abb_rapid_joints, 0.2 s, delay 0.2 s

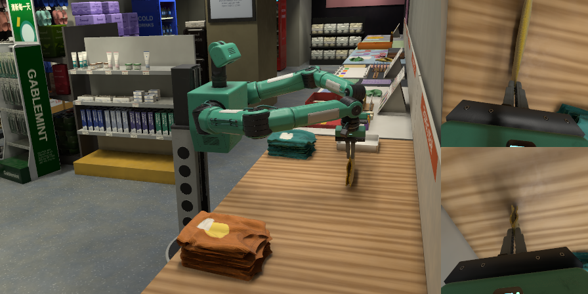R joints 102 43 -97 81 -74 85 -53, 688 -267 141, 3 19 -98, -100 1 -3, 5. L joints 105 9 -103 67 -66 76 -36, 688 -45 139, 2 -19 -98, -100 1 -2, 4. Torso joints 503. Base. Camera 765 -2019 727, -32 90 -30, 95 32 -5
T_ROB_R: MoveAbsJ [102.3,43.5,-96.7,80.5,-74.0,84.9,-53.2], vmax, fine, tool0;
T_ROB_R: g_MoveTo 5.4;
T_ROB_L: MoveAbsJ [105.5,8.7,-103.4,66.9,-66.2,76.2,-35.7], vmax, fine, tool0;
T_ROB_L: g_MoveTo 4.0;
Set_torso [502.8];
Set_base [0.0,0.0,0.0];

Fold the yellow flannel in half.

T_ROB_R: MoveAbsJ [101.5,49.5,-97.3,92.6,-79.6,77.6,-48.1], vmax, fine, tool0;
T_ROB_R: g_MoveTo 6.9;
T_ROB_L: MoveAbsJ [107.7,12.3,-107.3,80.1,-72.2,66.9,-27.2], vmax, fine, tool0;
T_ROB_L: g_MoveTo 0.0;
Set_base [0.2,0.2,0.0];
